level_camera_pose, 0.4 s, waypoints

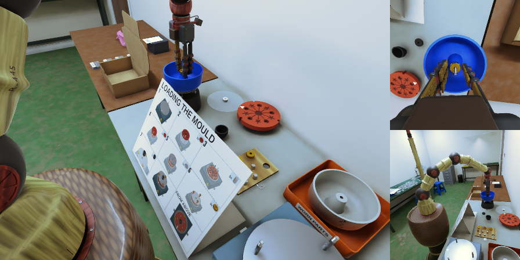R -47 425 825, 0 100 -1, -67 0 74, 40. Base. Camera 613, 1 69 73, 100 -1 0
R488606456500600499433500574040 B500500500

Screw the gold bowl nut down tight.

R488606456500600499413500550000
